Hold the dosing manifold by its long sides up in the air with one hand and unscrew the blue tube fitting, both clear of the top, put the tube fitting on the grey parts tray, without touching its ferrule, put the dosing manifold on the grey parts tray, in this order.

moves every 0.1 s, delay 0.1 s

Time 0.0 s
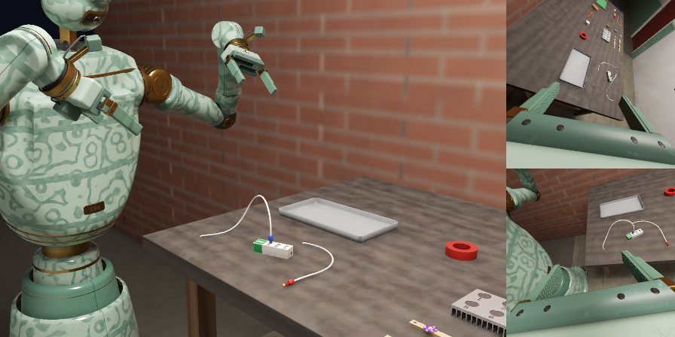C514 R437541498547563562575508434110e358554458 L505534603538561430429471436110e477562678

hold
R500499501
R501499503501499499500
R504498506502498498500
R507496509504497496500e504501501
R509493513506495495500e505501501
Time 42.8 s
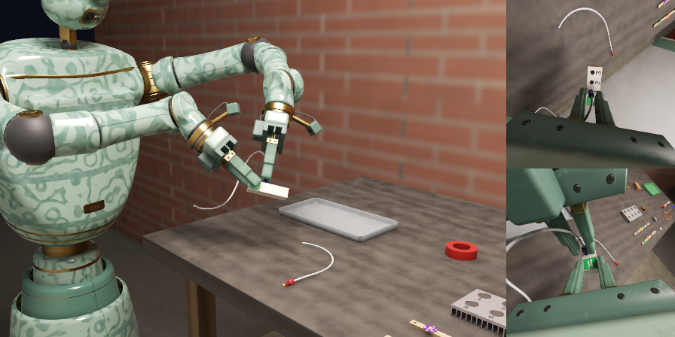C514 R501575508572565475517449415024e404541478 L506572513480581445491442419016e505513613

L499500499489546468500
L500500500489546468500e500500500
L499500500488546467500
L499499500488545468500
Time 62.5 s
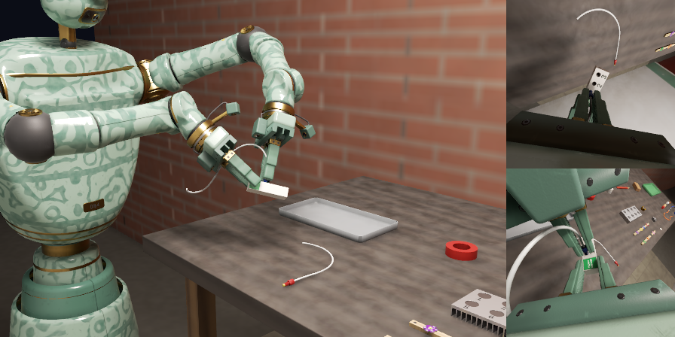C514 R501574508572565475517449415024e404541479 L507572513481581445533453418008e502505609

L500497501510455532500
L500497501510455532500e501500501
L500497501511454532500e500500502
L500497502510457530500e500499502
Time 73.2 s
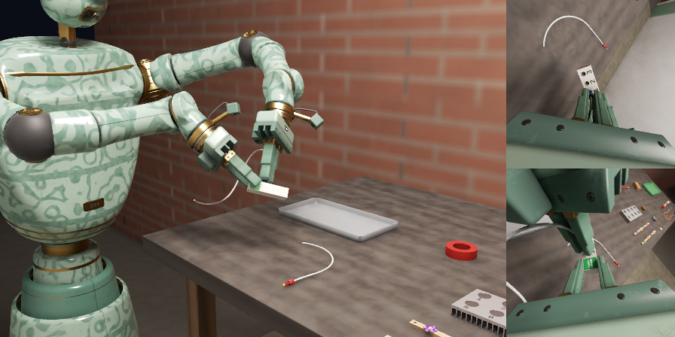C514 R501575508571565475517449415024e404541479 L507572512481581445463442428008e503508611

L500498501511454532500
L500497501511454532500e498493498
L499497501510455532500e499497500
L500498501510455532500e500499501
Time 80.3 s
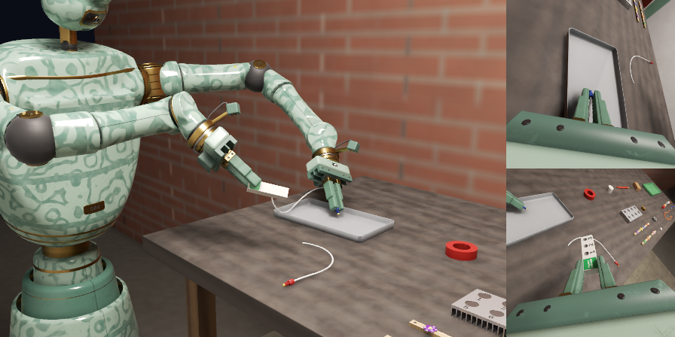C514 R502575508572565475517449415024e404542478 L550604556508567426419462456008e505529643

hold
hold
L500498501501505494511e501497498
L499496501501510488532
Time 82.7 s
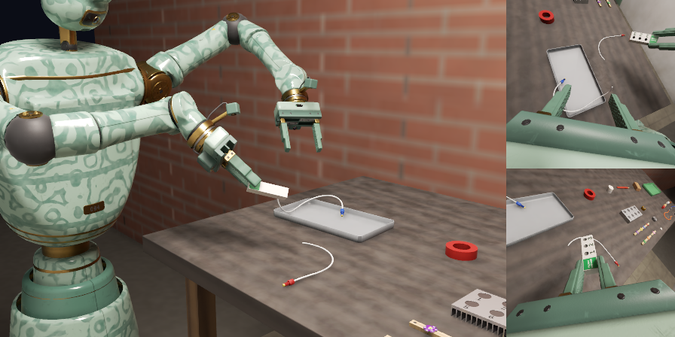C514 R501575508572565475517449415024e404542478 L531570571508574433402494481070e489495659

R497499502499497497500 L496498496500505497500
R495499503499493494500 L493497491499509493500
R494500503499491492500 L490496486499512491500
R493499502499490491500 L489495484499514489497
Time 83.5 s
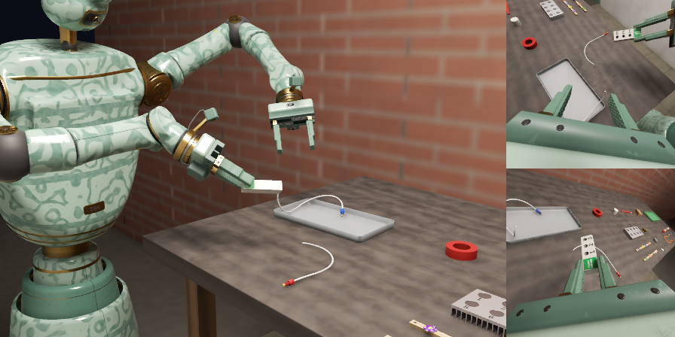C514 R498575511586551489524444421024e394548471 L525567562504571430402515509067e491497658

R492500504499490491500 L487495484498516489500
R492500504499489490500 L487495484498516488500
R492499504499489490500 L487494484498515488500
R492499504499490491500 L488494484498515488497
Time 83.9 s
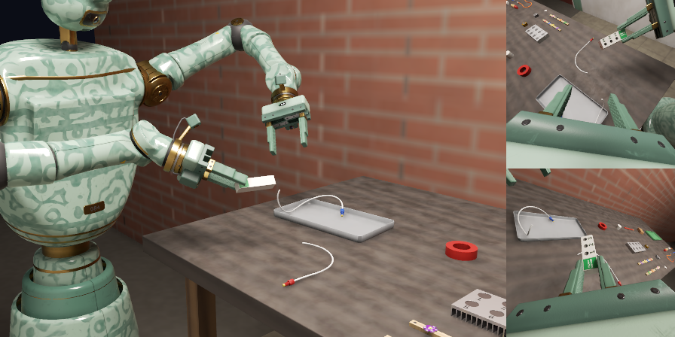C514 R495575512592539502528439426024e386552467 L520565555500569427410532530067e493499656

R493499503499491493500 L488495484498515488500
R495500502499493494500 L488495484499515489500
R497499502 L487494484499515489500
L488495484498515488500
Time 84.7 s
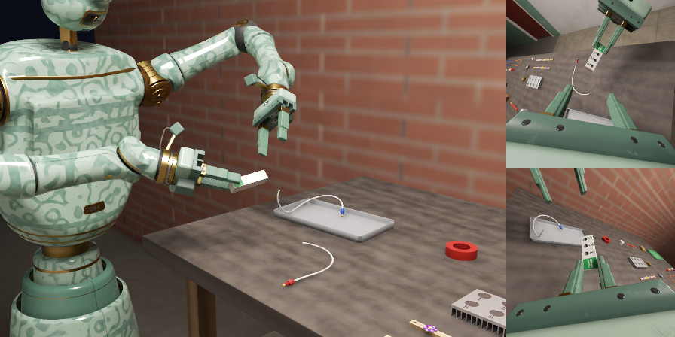C514 R492574514595528514530434431024e380555465 L511562542491567426444558559064e497500647

L488504478498513491500
L489508475499510492495
L491513477499506496500
L494514481
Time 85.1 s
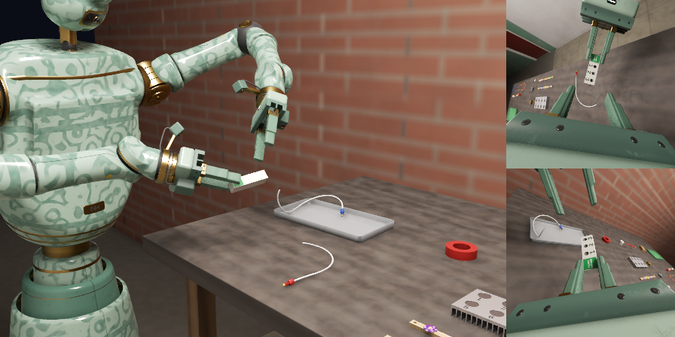C514 R492574514595528514530434431024e380555465 L506562533486567427467566567055e500501638

L497510490
hold
hold
hold
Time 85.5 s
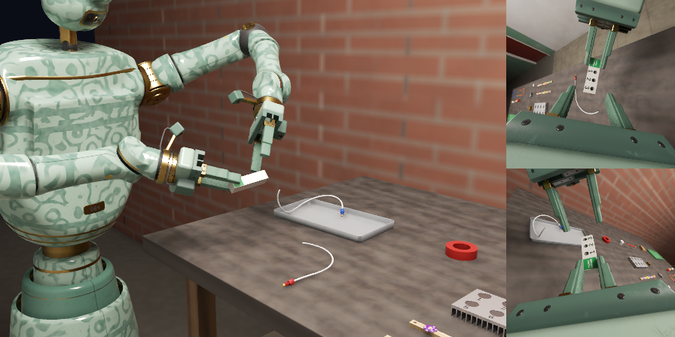C514 R492575514595528514530434431024e380555465 L504567527485567427471568568055e502503633

L498506492500500500493
L495512484500500500486
L494515482
L495512485
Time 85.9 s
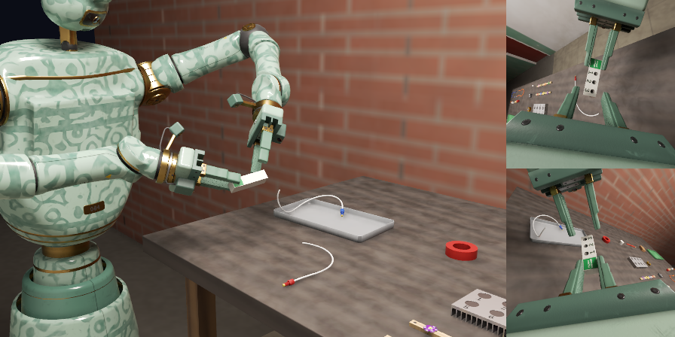C514 R492574514595528514530434431024e380555465 L503569525485567427471568568041e502503629

L497507491500500500500
hold
hold
L499499501500500500460
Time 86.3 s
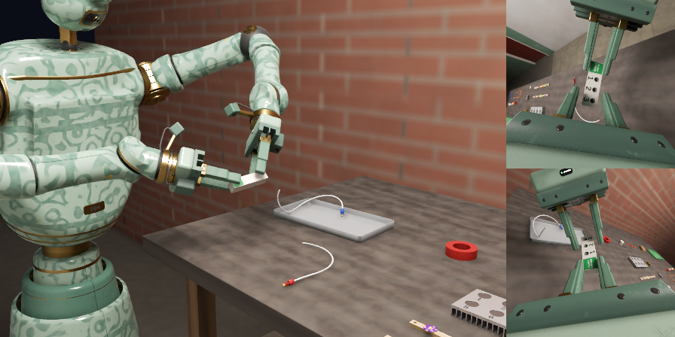C514 R492575514595528514530434431024e380555465 L501573519485567427471567568041e503505624

L499499501500500500460
L500499501500500500462
hold
hold
hold
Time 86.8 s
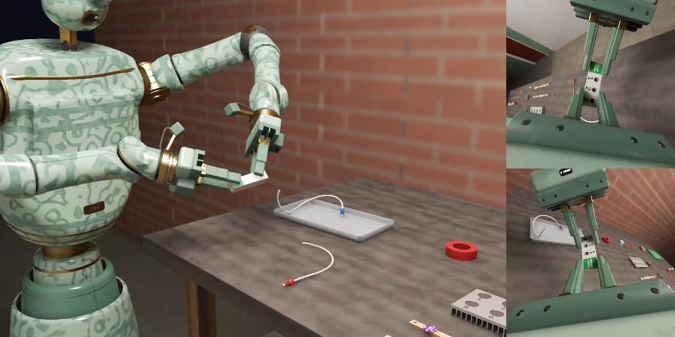C514 R492574514595528514530434431024e380555465 L501573519485567427471567568024e503505624

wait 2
R499500500500500500524
hold
L499499500
hold
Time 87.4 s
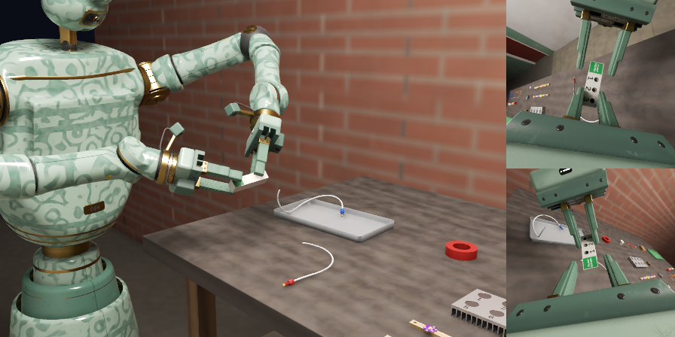C514 R492575514595528514530434431048e380555465 L502573519485567427471567568024e503505624

R497498500500500500508
R491497499
R484495498500500500504 L502500502500498501500
R478493496 L507502504500494503500
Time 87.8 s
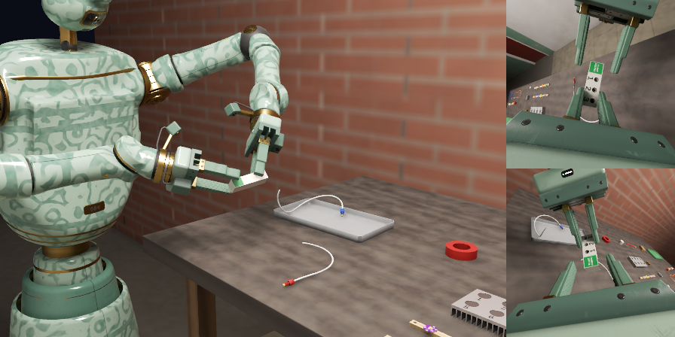C514 R489574513595528514530434431060e379555464 L502573519485567427471567568024e503505624

R475491496 L512503506500489506500
R474492496 L516504509501486508500
R472492494 L518505510501484509500
R469492491 L518505510501483509500
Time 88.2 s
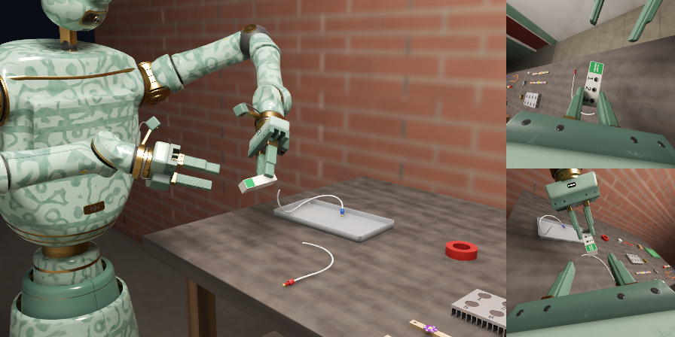C514 R479571512595528514530434431060e370553461 L507575522491567426454563562024e503504625

R468492488 L518506509501483509500
R468493486 L517505509501484508500
R472494487 L518505510501484508500
R479495490 L518506510501484509500
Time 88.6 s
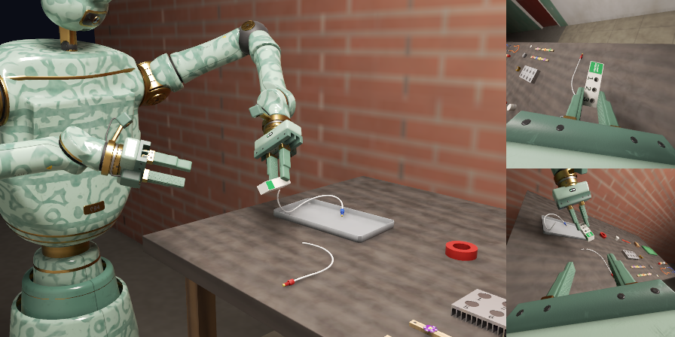C514 R465568506595528514530434431060e356549457 L515578526500567426432555549024e502501626

R487497494 L518506510501484509500
R494499497 L518506510501484509500
L518506510501484509500
L518506510501484508500
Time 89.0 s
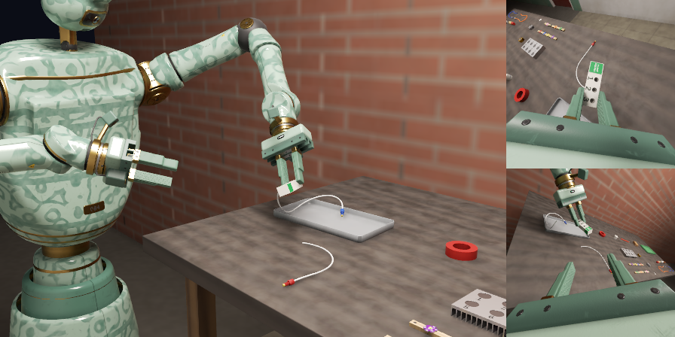C514 R461567504595528514530434431060e348547456 L523580530508569428416543532024e501499625

L517505510501484508500
L517505510501483509500
L518506511501483509500
L518506511501484509500
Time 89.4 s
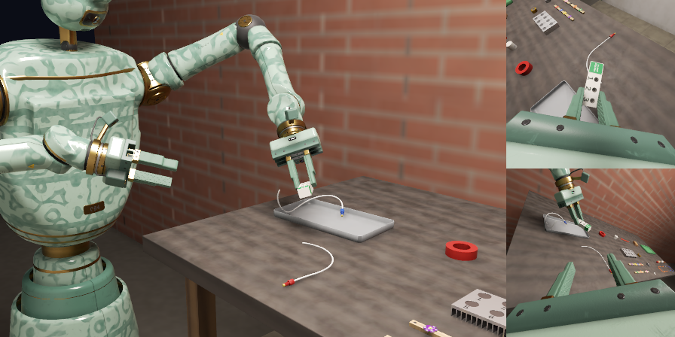C514 R461567504595528514530434431060e348547456 L530583534516571432406531510024e500497623

L517506511501484509500
L516506510501484509500
L517506510501484508500
L517506511502484509500
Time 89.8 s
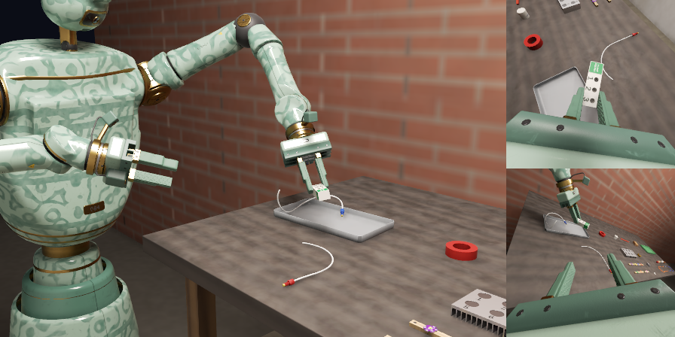C514 R461567504595528514530434431060e348547456 L538586538522575437402518488024e499496620

L517506511501484509500
L517506511501483509500e501503495
L517510510501484508500e504509497
L516515507501485508500e505512495
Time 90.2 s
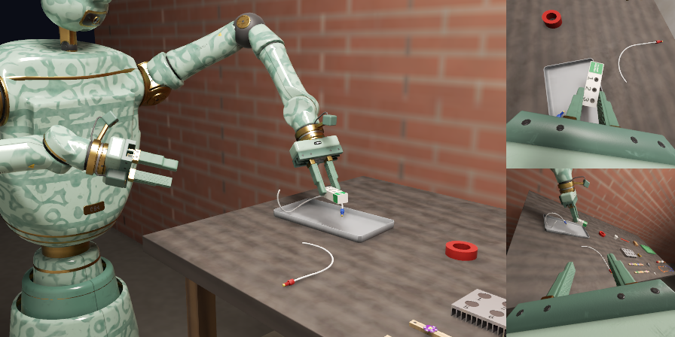C514 R461567504595528514530434431060e348547456 L545589543526579445407506465024e499496617

L513522503500489506500e508519492
L509527499500493503500e508522491
L505526498500497501500
L502521497
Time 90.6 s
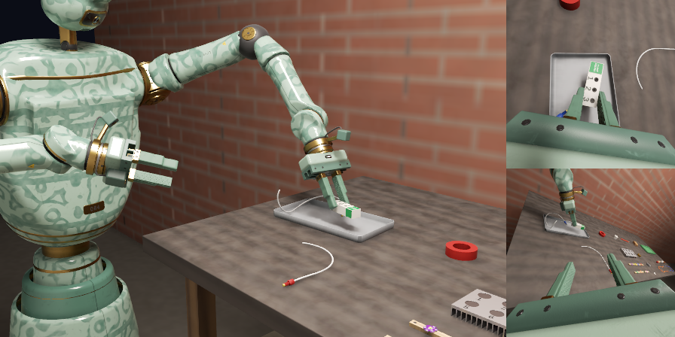C514 R461567504595528514530434431060e348547456 L550599544527582450412500452024e502504614

L501514498500500500500
L500511499
L499508500
hold
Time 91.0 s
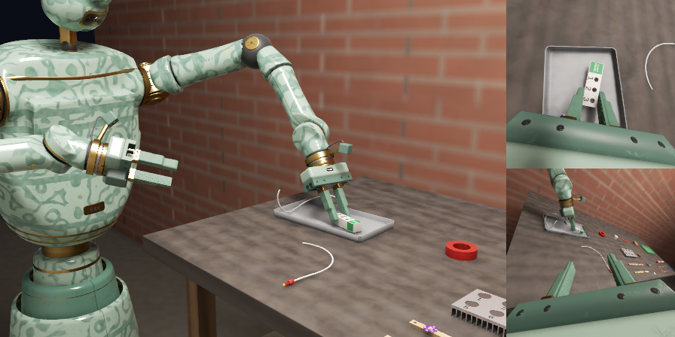C514 R461567504595528514530434431060e348547456 L551605543527582450412500452024e504510612

hold
L499502501500500501514
hold
hold
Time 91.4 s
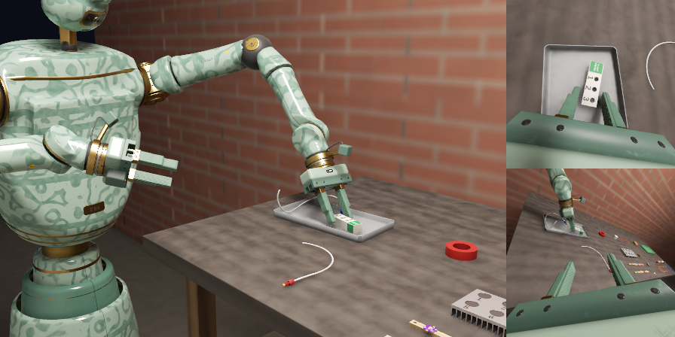C514 R461567504595528514530434431060e348547456 L551606543527582450412500452038e504511611

hold
L499497501
L498487504
L496476507500500499503
L494470510499500499500
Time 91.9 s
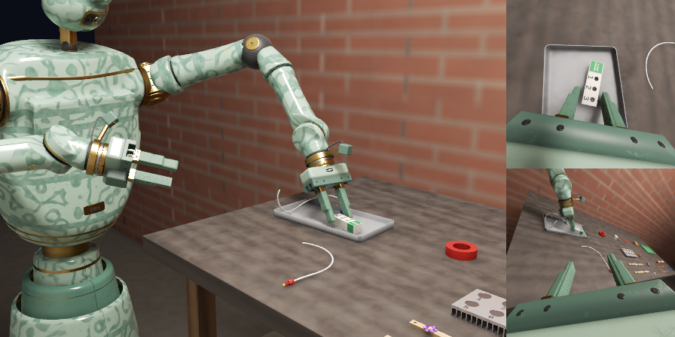C514 R461567504595528514530435431060e348547456 L551604543527582450412499452038e504509612

L492469514498500499507
L488466522497500498500
L484463530495500497508
L482462534494500497500
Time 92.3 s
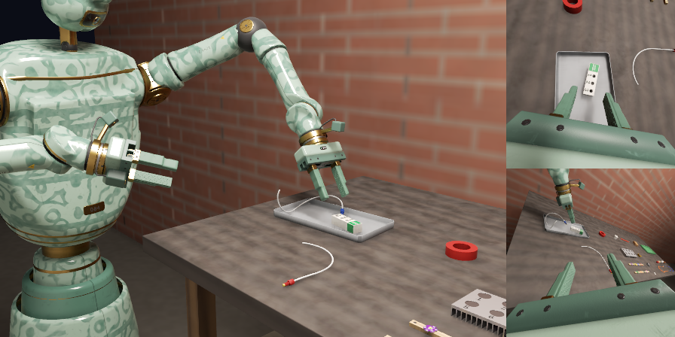C514 R461567504595528514530435431060e348547456 L547591549529580447412500452048e500497620

L482463534493500496503
L485471527495500497500
L489479519496500498500
L494489510
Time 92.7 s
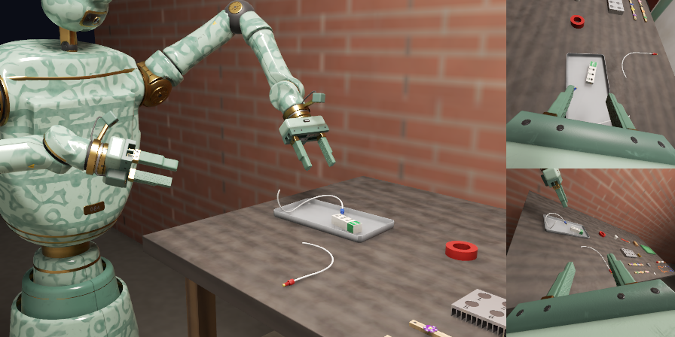C514 R461567504595528514530434431060e348547456 L540576563533573440412500452059e492486638

hold
hold
hold
hold
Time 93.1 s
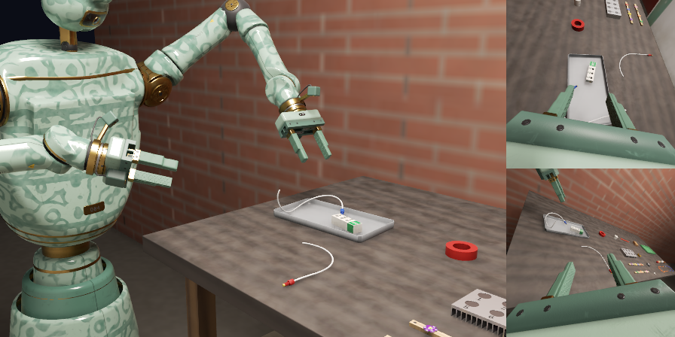C514 R461567504595528514530434431060e348547456 L539574565533572439412500452059e490485642

hold
hold
hold
hold
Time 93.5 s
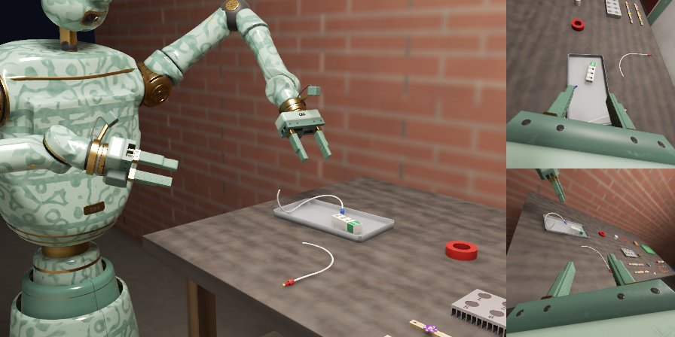C514 R461567504595528514530434431060e348547456 L539574565533572439412500452059e490485642

hold
hold
hold
hold
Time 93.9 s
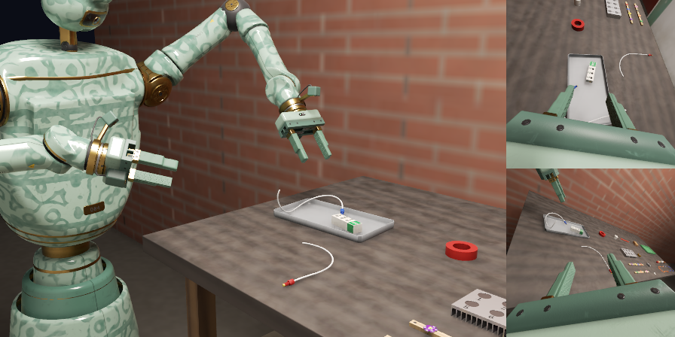C514 R461567504595528514530434431060e348547456 L539574565533572439412500452059e490485642

done
